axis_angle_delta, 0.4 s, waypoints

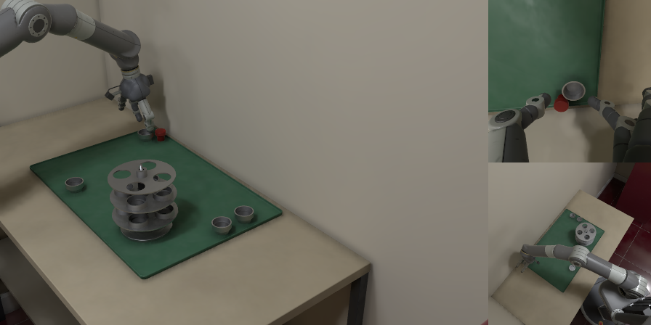R 605 540 81, 15 9 -99, -38 92 2, 68, tips 0 -47 176, 30 125 157, 0 44 178, -30 124 157. Base. Camera 653 -1401 999, 13 86 -49, 99 -15 0

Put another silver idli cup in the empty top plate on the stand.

position: 0.1 1.1 -1.7; rotation: -0.44 0.90 0.01 1.6; gripper: 6.8; thumb: 0.0 0.1 0.0; index: 0.0 0.0 0.0; middle: 0.0 -0.1 0.0; ring: 0.0 0.1 -0.1
